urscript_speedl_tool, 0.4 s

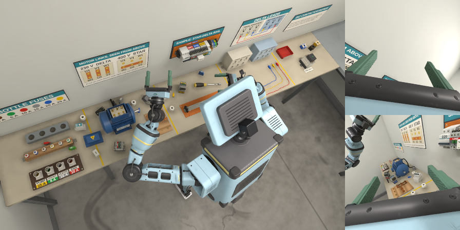R 462 1202 765, -99 7 -8, -7 9 99, 110. L 69 958 641, 0 -41 91, 85 -49 -22, 110. Base. Camera 1560, 13 91 40, 99 -14 0

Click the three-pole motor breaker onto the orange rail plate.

speedl(in_tool([0.000, 0.000, 0.000, 0.00, 0.00, 0.00]), a=5) # right
rq_move(0) # right
speedl(in_tool([-0.106, 0.098, 0.042, -0.61, -0.15, -0.32]), a=5) # left
rq_move(0) # left
set_base([0.000, 0.000, 0.000])
